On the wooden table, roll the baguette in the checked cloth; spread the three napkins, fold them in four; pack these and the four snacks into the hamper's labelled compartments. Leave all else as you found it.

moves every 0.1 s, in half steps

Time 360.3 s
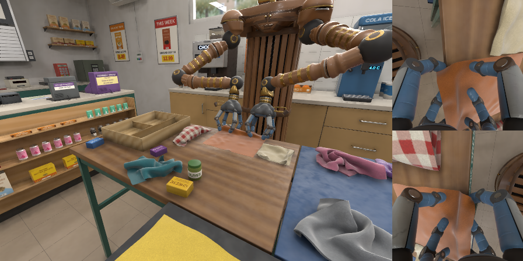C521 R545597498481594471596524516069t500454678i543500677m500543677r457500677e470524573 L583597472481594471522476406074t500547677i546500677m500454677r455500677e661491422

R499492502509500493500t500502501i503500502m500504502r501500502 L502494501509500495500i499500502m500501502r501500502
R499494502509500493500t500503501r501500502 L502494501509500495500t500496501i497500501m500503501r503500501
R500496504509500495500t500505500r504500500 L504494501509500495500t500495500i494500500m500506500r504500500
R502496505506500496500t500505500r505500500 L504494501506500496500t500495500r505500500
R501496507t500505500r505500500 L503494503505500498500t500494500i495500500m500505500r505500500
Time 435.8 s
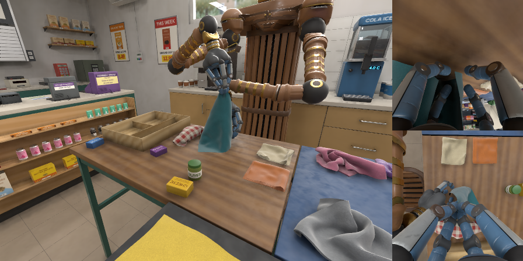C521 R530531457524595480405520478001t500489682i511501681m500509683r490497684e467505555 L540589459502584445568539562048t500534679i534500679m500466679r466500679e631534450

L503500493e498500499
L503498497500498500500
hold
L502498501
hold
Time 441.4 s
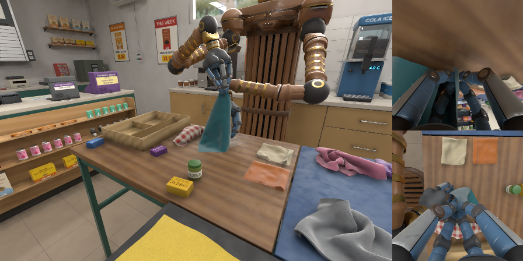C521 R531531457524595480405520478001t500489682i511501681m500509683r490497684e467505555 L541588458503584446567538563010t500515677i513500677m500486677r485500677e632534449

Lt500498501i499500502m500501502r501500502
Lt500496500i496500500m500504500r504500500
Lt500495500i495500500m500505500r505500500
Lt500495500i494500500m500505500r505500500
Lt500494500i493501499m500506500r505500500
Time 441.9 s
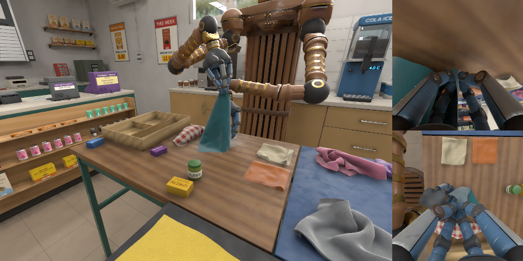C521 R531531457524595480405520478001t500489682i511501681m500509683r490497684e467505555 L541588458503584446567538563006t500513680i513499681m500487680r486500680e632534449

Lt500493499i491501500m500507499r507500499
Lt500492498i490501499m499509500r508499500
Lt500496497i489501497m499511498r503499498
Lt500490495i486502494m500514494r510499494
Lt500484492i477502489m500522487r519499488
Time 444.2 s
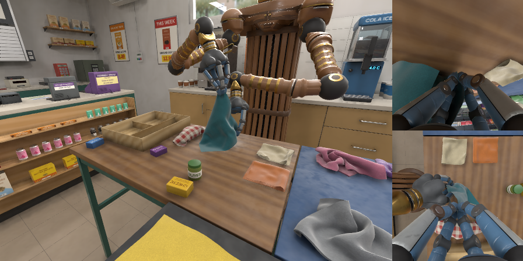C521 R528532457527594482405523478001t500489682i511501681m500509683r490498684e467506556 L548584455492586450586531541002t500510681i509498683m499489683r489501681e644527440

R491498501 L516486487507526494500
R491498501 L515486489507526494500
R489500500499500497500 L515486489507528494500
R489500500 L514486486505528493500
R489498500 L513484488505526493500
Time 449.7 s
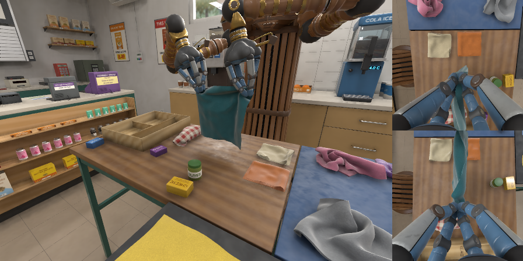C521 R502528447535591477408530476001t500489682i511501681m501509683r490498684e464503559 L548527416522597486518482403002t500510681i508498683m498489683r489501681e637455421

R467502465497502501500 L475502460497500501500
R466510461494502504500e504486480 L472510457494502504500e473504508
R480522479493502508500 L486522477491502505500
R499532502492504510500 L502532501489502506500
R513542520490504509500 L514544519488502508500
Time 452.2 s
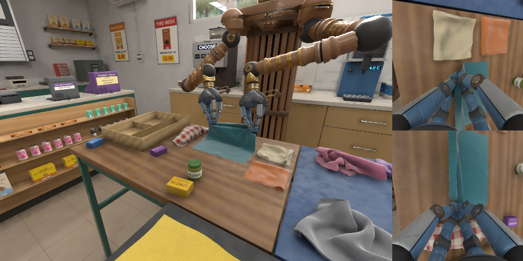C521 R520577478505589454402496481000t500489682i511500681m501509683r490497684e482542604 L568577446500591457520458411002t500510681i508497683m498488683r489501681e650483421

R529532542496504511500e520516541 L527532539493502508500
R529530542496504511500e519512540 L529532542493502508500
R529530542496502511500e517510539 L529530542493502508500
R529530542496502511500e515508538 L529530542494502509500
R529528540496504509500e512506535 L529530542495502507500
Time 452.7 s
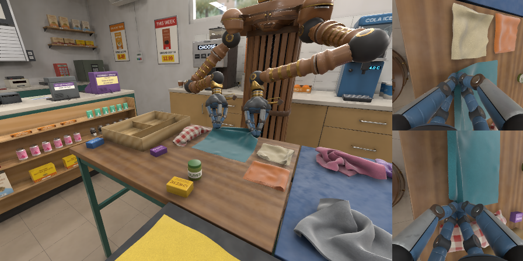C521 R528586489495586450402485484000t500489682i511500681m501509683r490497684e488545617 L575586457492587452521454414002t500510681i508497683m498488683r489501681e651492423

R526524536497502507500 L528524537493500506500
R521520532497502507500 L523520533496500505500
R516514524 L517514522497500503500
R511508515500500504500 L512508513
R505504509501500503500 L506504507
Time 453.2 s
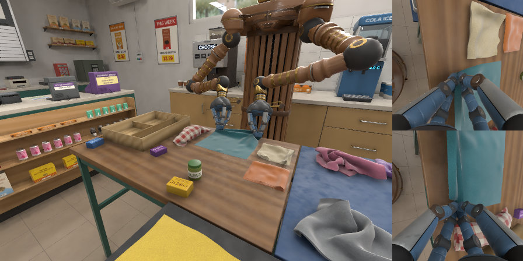C521 R533591496489585448403479486000t500489682i511500681m501509683r490497684e490546623 L580591465488585449523452415002t500510681i508497683m498488683r489501681e651498425

L503500503500502500500
L502498501
hold
hold
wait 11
Rt500520488i475500484m499471484r531503483 L502500501501500503500t500481489i473503484m502528482r525499485
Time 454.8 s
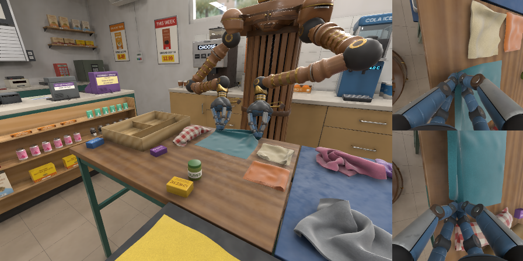C521 R533591496489585448403479486000t500489682i511500681m501509683r490497684e490546623 L580591465488585449522452415002t500510681i508497683m498488683r489501681e651498425

R502500501501502503500t500514492i483500490m499481490r520503489 Lt500488493i484503491m502519488r517499491
R503502499505502509500t500502496i498500496m499499495r502503495 L503502499504502506500t500500496i500503495m502503494r502499496
R501504496509504510500t500504497i496500498m500503499r499503498 L503504497507504509500t500498498i501503497m502504496r503499498
R503502497511504511500t500499497i502500498m499506495r497504495 L505504498511504511500t500503498i506503494m502500496r497499498
R504502500512504513500t500502497i498499498m499502494r501503494 L505504498513504512500t500501498i503504494m501503496r499498499
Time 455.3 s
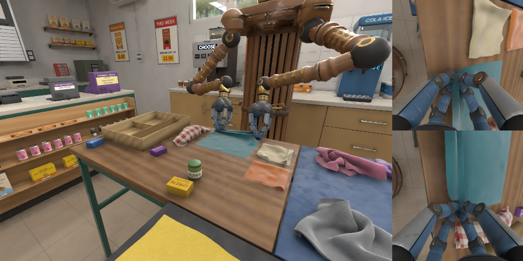C521 R533592496483587453404474487006t500487681i512502680m501513682r487499682e492549616 L580592464481587454524458412007t500512680i512498681m500486681r488501680e658497424

R504502500512506513500t500497497i504498498m499506493r496502493 L504504500513504512500t500506498i508503494m501497496r494499499e550482494
R504502500513506512500t500499497i502498498m499504495r497501495 L504502500511504511500t500503499i506502497m500499497r496499500
R504502501510502506500t500493498i508498499m499509497r491501497 L504498501509502506500t500508499i510501499m500492498r490499499
R502500505509500499500t500494500m500506502r493500502 L504498506509500499500t500505500i505499503m499493501r494500500
R503500510509500495500t500490502i511500501m500508504r490499504 L503500510508500497500t500509501i507499504m499489502r491500501
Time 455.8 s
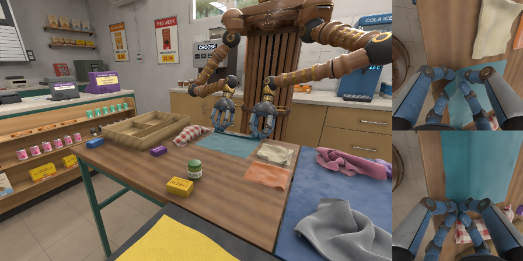C521 R533593496476590463406469486020t500481677i519499677m500521675r480501675e495553607 L581593465475590463524469408020t500520677i522501676m500481676r480500678e667493423

R504500512509500495500t500492502m500506504r493499504 L504500510506500496500i504499503m500493502
R505500515509500495500t500490501i510501501m500508502r491499502 L508498512506500496500t500509501i507499502m500491502r491500501
R506500517509500495500t500496500i504501501m500503501r496500501 L510498513509500495500t500503500i503500501m500497501r497500500
R508498518509500495500t500494500i507500500m500507500r493500500 L509500514509500495500t500506500i507500500m500493500r493500500
R506498517509500495500t500497500i503500500m500503500r497500500 L509500514506500496500t500502500i503500500m500497500r497500500
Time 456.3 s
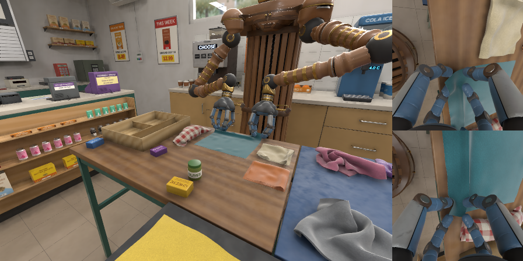C521 R535593500481594471404475484040t500470679i529500679m500529679r470500679e496553607 L583593468479593469523474406039t500530679i529500679m500471679r471500679e668492422

R507500516509500495500t500494500i507500500m500507500r493500500 L509500514506500496500t500507500i507500500m500492500r493500500
R507502514506500496500t500497500i503500500m500503500r497500500 L510500513t500502500i503500500m500497500r497500500
R506502513505500498500t500494500i507500500m500507500r493500500 L508500512503500497500t500507500i507500500m500493500r493500500
R507502516t500497500i503500500m500503500r497500500 L507500514503500497500t500502500i503500500m500498500r497500500
R509502514503500497500t500494500i507500500m500507500r494500500 L507500516503500497500t500507500i507500500m500493500r493500500
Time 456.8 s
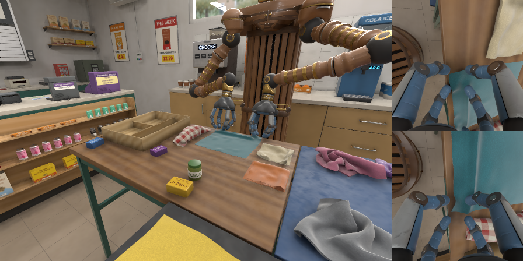C521 R537594504484596476404479482055t500462679i537500679m500537678r463500678e497554608 L585593471482595473522477405055t500537679i537500679m500463679r463500679e668492423

R507500514t500497500i503500500m500503500r497500500 L507502516503500497500t500502500i503500500m500497500r497500500
R507500516503502499500t500494500i506500500m500506500r494500500 L507502516503500499500t500506500i507500500m500493500r493500500
R507502516505500498500t500497500i503500500m500503500r497500500 L507502516503500499500t500502500i503500500m500497500r497500500
R507502514t500495500i506500500m500506500r494500500 L507502516503500497500t500506500i506500500m500494500r494500500
R506502511503500499500t500497500i504500500m500503500r497500500 L506502513503500497500t500502500i502500500m500498500r498500500
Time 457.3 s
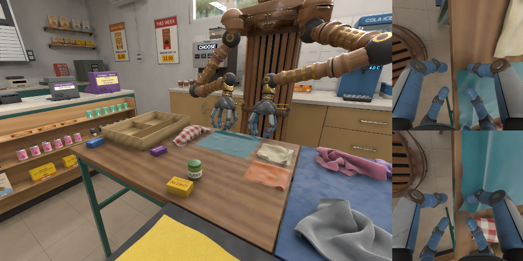C521 R538594508486597479403482482068t500456679i543500679m500544678r457500679e497554609 L587594475484596476521479405067t500543679i544500679m500457679r456500679e667494423

R505500509t500497500i504500500m500504500r496500500 L504500510t500504500i504500500m500496500r496500500
R504500506 L502500505502500501500
L501500503i502500500
hold
hold
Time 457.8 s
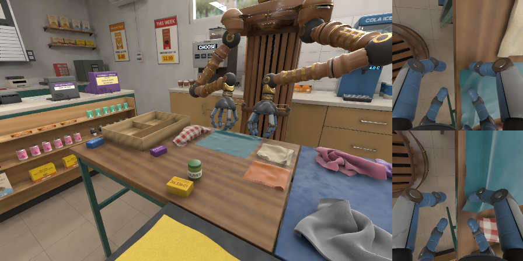C521 R539595509486597479403482482075t500453679i547500679m500547678r453500679e497554610 L587594476485596477521481404075t500547679i547500679m500453679r453500679e668494423

R502498501500498500500
R502498501502492501500 L501498503
R502496501503484503500
R502496501502480505500
R502494501501474507500 L500496500
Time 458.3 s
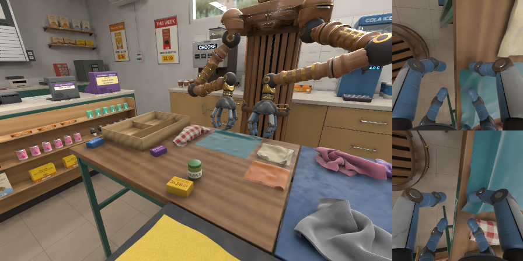C521 R539594509486597480407480469075t500453679i547500679m500547678r453500679e495552608 L587594477485596477521481404075t500547679i547500679m500453679r453500679e667494423

R502494501503470508500t500499500
R502496501504470506500 L499498502
R503496499504470506500
R503496499503468508500 L499498502
R504496500503468508500 L499498502497500501500
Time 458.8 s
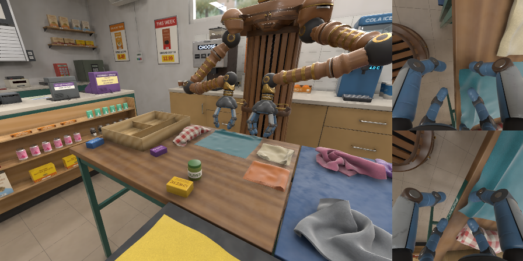C521 R540593508485597479422476442076t500452679i547500679m500547678r453500679e486546603 L587594476484596477522480404075t500547679i547500679m500453679r453500679e667494423

R503496499503470508500e467470474 L499498502
R503498497503470508500i501500500m500501500r499500500 L499498504t500501500i501500500m500499500r499500500
R503498497504470506500 L497498501
R503498499504470506500 L497498501
R503498499503468508500
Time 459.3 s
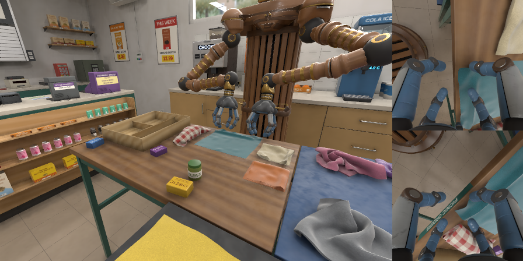C521 R540593507485596478445473421077t500452679i548500679m500548679r452500679e479538596 L586594477484596476522480404077t500548679i548500679m500452679r452500679e666494423

R505498498503468508500 L497498503
R505498498504470506500
R503498497504470506500t500499500 L497500501i501500500
R501498496503470508500 L497500501
R506500496503470508500 L497498503
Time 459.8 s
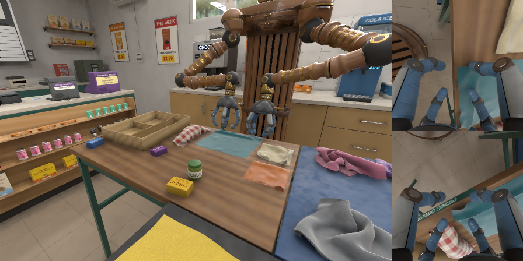C521 R541593506484596477473473408077t500451679i548500679m500548679r452500679e472530589 L585594477484596476522480404077t500548679i549500679m500452679r452500679e665495423

R506500496503470508500 L496498505497500501500
R504500495503470508500i501500500m500501500r499500500 L494500504t500501500m500499500r499500500
R505502493503468508500e482466465 L492502503
R506504491503468510500e485466462 L490504503
R506506491503470510500e488470465 L490506503499500502500
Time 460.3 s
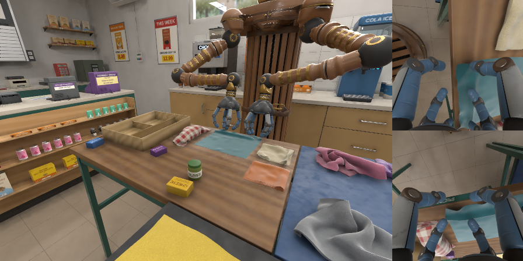C521 R542594504483595475504476403078t500451679i549500679m500549679r451500679e468522579 L582594477484595475522479405078t500549679i549500679m500451679r451500679e663496423

R504506495503472508500e489472470 L492506503
R503508497501476507500 L496508505
R503510499502482505500 L499508504
R500516500501490503500 L499512502
R502518501 L500514500
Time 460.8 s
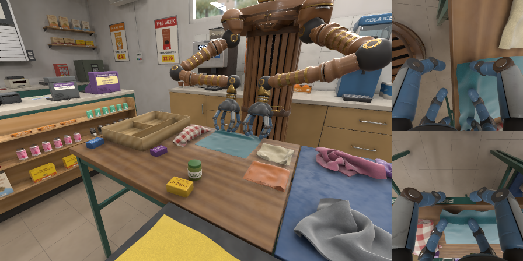C521 R543597503483595474522478405078t500451679i549500679m500549679r451500679e466517574 L581598478483595475522479405078t500549679i549500679m500451679r451500679e661498424

R501514503 L502512501
R501508503 L502506501497500501500
hold
L502504501
L502504501501500498500
Rm501500501r500499501
hold
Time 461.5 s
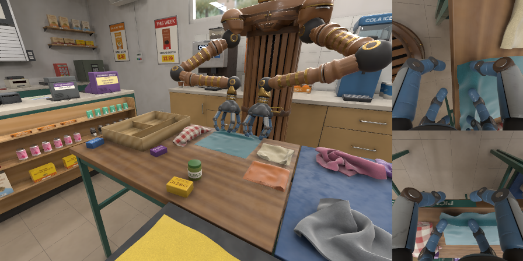C521 R543598503483595474522478405079t500451679i549500679m499550678r451501678e467518574 L581598478482595474522478405078t500549679i549500679m500451679r451500679e662499424

R501504503
R502504505 L503504503
R505504509 L506504507
R507504509m502499500 L510504508
R510504513r501497500 L511502511
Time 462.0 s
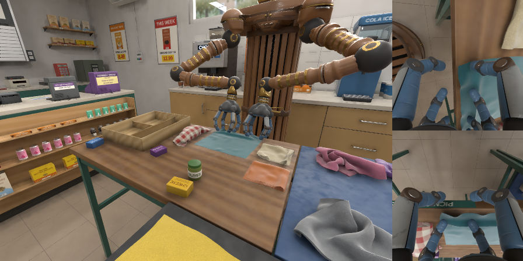C521 R543598504482595473522477405080t500451679i549500679m498551679r449502679e467519574 L582599478482595474522478405079t500549679i549500679m500451679r448502679e662500425

R513504516r502496500 L511502515r503497500
R512504518m503498500 L511502515
R511504515 L511504515r504496500
R509504514m503497499r503496499 L510504513r505496500
R510504513r504496499 L511504511r505496499
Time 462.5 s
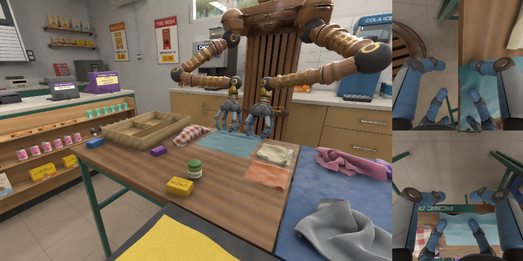C521 R546598507482595473522477405079t500451679i549500679m500550679r449500679e468520575 L584598481482595474522478405079t500549679i549500679m500451679r447502680e662501425

R509506510m503497499r504496499 L507504509r506495499
R507504509 L506504507r507495499
Rr505497499
L505504504r507495499
Rm502498500
hold
Rr505497500 Lr508495498
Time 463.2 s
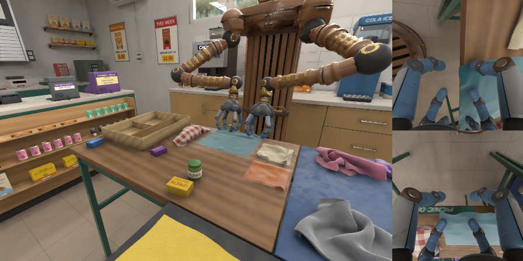C521 R547598508482595473522477405079t500451679i549500679m500550679r450499679e468520575 L585598482481595474522478405079t500549679i549500679m500451679r449501679e662502425

R504504506 L506504507
R505504509t500498500i502500500m502500500r503498500 L507502509t500502500i502500500m500498500r506495499
R507502509497500501500 L507500509498502499500r504496499
R506498507494500504500t500497500i503500500m501501500r501497499 L504496506493502501500t500502500i503500500m500497500r501497500
R503496503491500505500t500497500i503500500m501504500r499498499 L503496503488500504500t500503500i503500500m500497500r498498500
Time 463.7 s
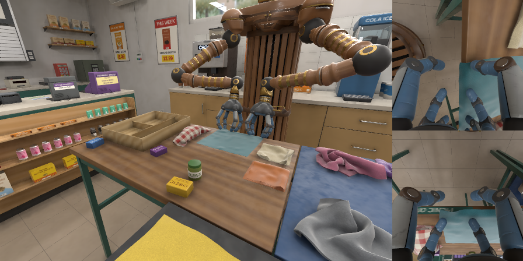C521 R547598509481594471523475406081t500449679i551500679m502550679r452498679e468521574 L586598483480594472522476405083t500551679i551500679m500449679r454496678e661503426

R501498503486500507500m499503500r496501500 L502498501486500507500t500502500r495502501
R498504499486502509500t500496500i504500500m498505500r493502500 L501504498486500509500t500504500i504500500m500496500r491503501
R498508495486500509500t500498500i502500500m498503500r495502500 L498508495486500509500t500501500i502500500m500498500r494503501
R497508492486500509500t500496500i504500500m499505500r494501500e504500489 L497510492486500509500t500504500i505500500m500495500r493502500
R495508491488500508500m500503500r497501500 L495508491486500507500t500502500i502500500m500498500r497501500
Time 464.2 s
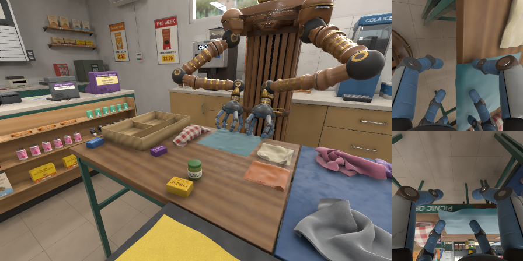C521 R546599507472587458525464410093t500444679i556500679m500556679r444499679e470523573 L585599481472587459525465410093t500556679i556500679m500444679r444500679e658507427

R490506487491500505500t500497500i504500500m500504500r496501500 L493506486489500506500t500504500i504500500m500496500r496501500
R490504483494500504500t500498500m500502500 L490504483494500504500t500502500
R488500482497500503500 L488500482497500503500r498500500
R489500480497500501500 L488500482
R490500483 L490500483
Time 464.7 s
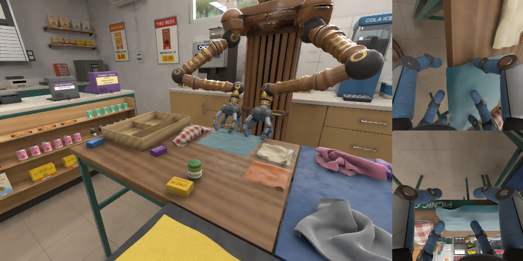C521 R543600502470584455526462411098t500441679i559500679m500558679r441500679e470522572 L581600476470584455526462411098t500559679i559500679m500441679r441500679e657507427

R492498488 L493498486
R495498491 L495498491
R498500495 L497498497
L498498499
hold
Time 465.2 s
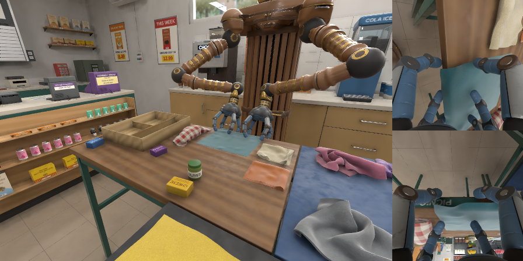C521 R541600500470584455526462411098t500441679i559500679m500558679r441500679e469521572 L580600474470584455526462411098t500559679i559500679m500441679r441500679e658505427

R501498503
L502500501
Rt500502500i498500500m500498500r502500500 Lt500499500i499500500m500501500r501500500
R500498500503500499500t500504499i494500499m500494499r505500499 L500498500503500499500t500495499i493500499m500507499r506500499
R500498500505500498500t500502500i498500500m500498500r502500500 L500498500505500498500t500498500i497500500m500503500r502500500
R500494500507500494500i499500500m500499500 L500494500507500494500t500498499i496500499m500503499r503500499
R500492500509500493500t500505500i493500499m500494499r506500500 L500490500509500493500t500496499i493500498m500506498r506500498
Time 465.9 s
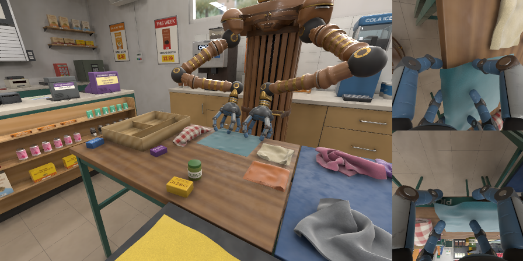C521 R541600500472586458525464410092t500444679i556500679m500555679r443500678e468520572 L580600474472586458525464410092t500556679i556500679m500444679r445500679e658504426

R500490500511500494500t500501500i498500500m500498500r501500500 L500490500511500494500t500494499i491500498m500508498r508500498
R502488501511500494500t500504500i496500500m500496500r504500500 L502490501511500494500r506500499
R502488501512500492500t500504501i502500501m500497501r504500501 L500488500512500492500t500497500i494501499m499505500r504500500
R501490503512500492500t500504500m500496500 L500490500512500492500t500497500i495501499m499505500r504500500
R499492502511500494500t500505500m500496500r504500500 L499492502511500494500t500497500i495501500m500504500
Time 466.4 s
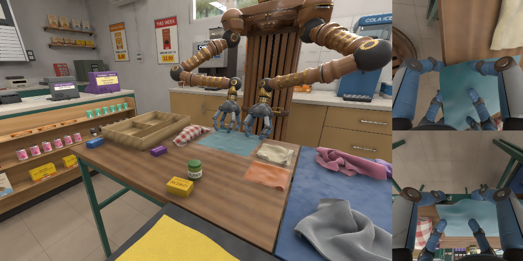C521 R542597500478592468523472407080t500450679i553500679m500550679r449500679e467518573 L580597474479592468523472407078t500549678i548499677m500452677r453500677e660498424

R500492500511500494500t500505500m500495500r506500500e493488495 L502492501511500494500t500497500i495501500m500504500r503500500
R501494503509500493500t500505500e493486495 L502492501511500494500t500496500i495501500m500505500r504500500
R501494503509500493500t500505500m500495500r505500500 L504494501509500493500t500495500i494501499m500506499r506500500
R499494502509500493500t500505500m500495500r505500500 L502494501509500495500t500494499i493500498m500507498r507500499e498480495
R499494502509500495500t500505500m500495500r505500500 L502494501509500495500i494500499m500505499
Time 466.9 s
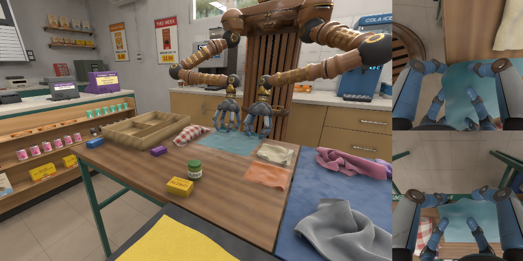C521 R542596500485596476521480404066t500458679i554500679m500543679r456500679e465515572 L580596474484596476521480404063t500542677i541500677m500459677r460500677e661494423

R499496504506500496500t500505500m500495500r505500500 L502494501506500496500r503500500
R499496504503500497500t500503499i494500499m500496499r505500499 L502494501503500497500t500497500i496501500m499504500r503500500
R500494504t500508497i484500496m500488496r513500495 Lt500497500i495501499m499505499r504500499
Rt500513495i476500493m500480492r520500492 L502496501t500496499i494501498m499506498r505500498
R501496503t500514495i479500493m500481492r519500492 L502496501t500495499i492501497m500507498r506500498
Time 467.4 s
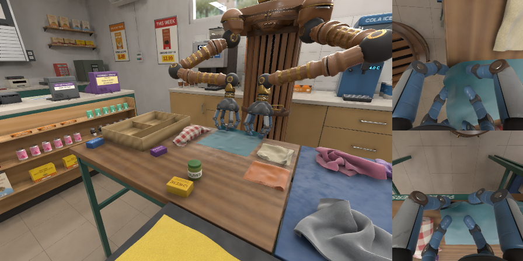C521 R541595501487597480521482404041t500468676i540500676m500530675r471500675e465514573 L581595474487597480521483404052t500537677i536500676m500465676r466500675e661492422

R499496504t500510496i486500495m500486494r513500494 L504496501t500495499i493500498m500506499r506500499
Rt500507498i492500498m500492497r508500497 Lt500495499i493500499m500506499r506500499
R500498504i495500499m500495499r505500499 Lt500503503i505500504m500495504r495500504
Rt500503500i496500500m500497500 L503498503t500499503i501500504m500499504r499500504
R500500504t500503500i496500500m500497500r504500500 Lt500494503i496500504m500504504r504500504
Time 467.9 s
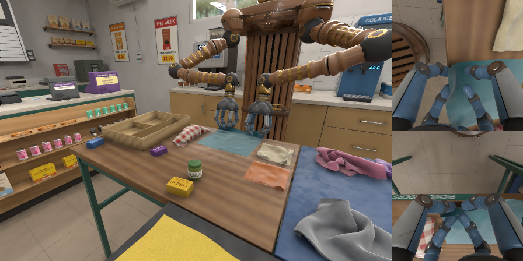C521 R541594502487597479521482404014t500480672i524500671m500514669r486500669e464513573 L581594475487597480521483404048t500535678i532500677m500467678r468500677e662491422

Rt500503500m500497500 L504500501t500490500i492500501m500509501r508500501
R501498503t500504500i497500500m500496500r504500500 Lt500497499i496500499m500505499r504500499
R500498504t500504499i497500499m500496499r504500499 Lt500498500i498500500m500502500r502500500
Rt500504499i496500499m500495499r504500499 L504498501t500496500i496500500m500505500r504500500
R500498504t500504499i496500499r505500498 Lt500492501m500504501
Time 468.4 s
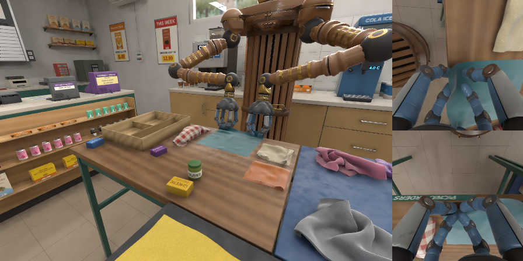C521 R541595502487597479521482404007t500485672i520500671m501511670r489500670e464513574 L582594475487597480521483404031t500526679i525500679m500475679r475500679e662491422

Rm499495498 Lt500496500i495500500m500505500r505500500
R500500504t500504499i497500500m499495498r506500498 Lt500495500i495500500m500506500r505500500
R502500505t500505499m499494498 L503500503t500495500i495500500m500506500r505500500
Rt500505498i497500499r506500497 Li495500500m500506499r505500500
Rt500506498i496501499m499493497r508500497 Lt500495500i495500500m500506499r505500500
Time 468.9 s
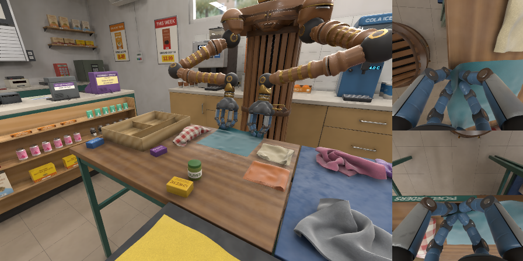C521 R541594503487597479521482404004t500486674i518499671m501510672r489500671e464513574 L582595475487597480521483404014t500517679i518500679m500483679r482500679e662491422

Rt500506497i495501498m499492496 Lt500495500i495500500m500506500r505500500
Rt500506497 Lt500495500i494500500m500505500r506500500
Rt500507496i494501497m499491495r509500495 Lt500495500i494500500m500506500r506500500
Lt500494499i493500499m500507499r507500499
L502498501t500493499i492501499m500509501r508499499
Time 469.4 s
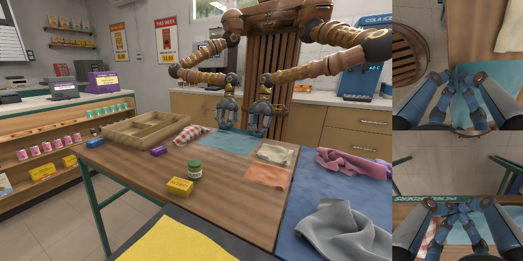C521 R541594503487597479521482404003t500487674i517499672m501509672r490500672e464513574 L582594475487597480521483404004t500512681i514499681m501488681r487501681e662491422

Rr509500495 Lt500491498i496501498m499510499r510499500
Lt500490499m499503497r511499499
Lt500489494i486501493m499513494r514498492
Lt500484490i475502489m498523488r524497487
Lt500479486i467502484m498533482r532498481
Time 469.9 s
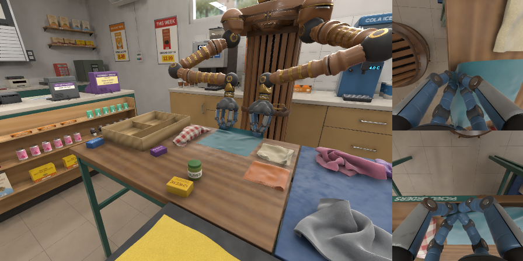C521 R541595503487597479521482404003t500487674i517499672m501509672r490500672e464513574 L582594475487597480521483404000t500511682i512498682m502491683r488502684e662491422

Lt500478486i468502483m498533481r533498481
Lt500477486
Li469501481
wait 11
R498494499502500501500 L499498497
R497488497503500499500 L498492495503500499500
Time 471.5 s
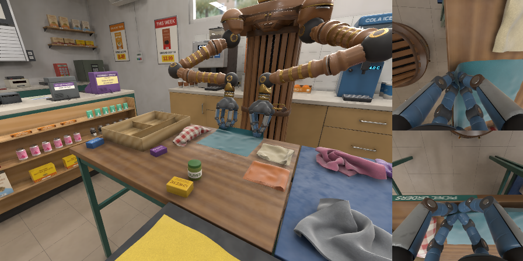C521 R540594503487597480521483404003t500487674i517499672m501509672r490500672e464513574 L582594474487597480521483404000t500511682i511499683m500491683r489502684e662491422

R496478490503500497500 L495480491505500498500
R491472486506500496500 L490472487506500496500t500482490i476501487m500525487r526498486
R486466481509500495500 L486466481509500495500t500486492i482501491m500519491r520498490
R484464476511500494500 L484464476511500494500
R481464471514500493500 L483464472514500491500t500485492i480501489m499520490r521497489
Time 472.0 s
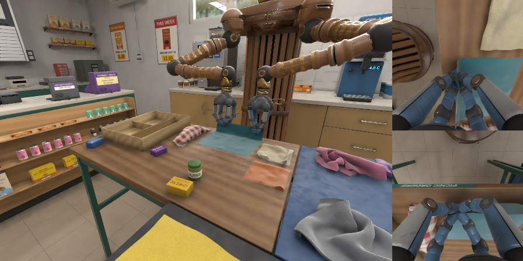C521 R537585498492599488520490403003t500487674i517499672m501509672r490500672e462508572 L578585469492599488520490403001t500512682i512500684m501491683r489503684e663483420

R480464470515500489500 L480466468515500489500i481501490m499519490r520497490
R477468467515500489500e493470480 L479468468518500488500t500484491i478500488m499522489r522497488
R475472466517500490500 L476470469518500488500t500485492i481500490m499519491r520497490
R479476468518500488500 L478476470517500490500i479500489m499520490r521497489
R480480470518500488500 L478480470517500490500i481500490m499519491r520497490
